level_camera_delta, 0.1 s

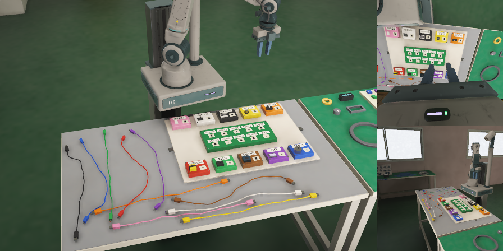R 323 846 1591, -2 100 4, 91 0 41, 30. Base. Camera 1241, 0 62 79, 100 0 0

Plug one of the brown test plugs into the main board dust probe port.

R474520454507492503495 B500500500
